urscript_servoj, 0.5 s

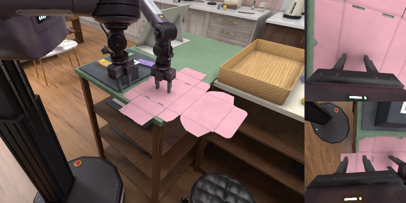R joints 89 -9 -111 97 -66 -8 48, 312 120 91, 5 7 -100, 53 84 9, 45. L joints 82 38 -116 89 -61 -12 20, 483 230 16, 6 10 -99, 86 -51 0, 55. Torso joints 850. Base. Camera 456 -563 544, -3 79 -61, 100 4 1
servoj([1.5510, -0.1602, -1.9445, 1.6981, -1.1498, -0.1379, 0.8378]) # right
rq_move(151) # right
servoj([1.4337, 0.6593, -2.0265, 1.5449, -1.0674, -0.2062, 0.3560]) # left
rq_move(127) # left
set_torso([0.850])
set_base([0.000, 0.000, 0.0000])

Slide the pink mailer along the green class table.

servoj([1.5565, -0.0985, -1.9487, 1.7249, -1.1454, -0.1404, 0.8369]) # right
servoj([1.4219, 0.5704, -2.0108, 1.4612, -1.0748, -0.1785, 0.3328]) # left
set_base([-0.007, 0.005, 0.0317])
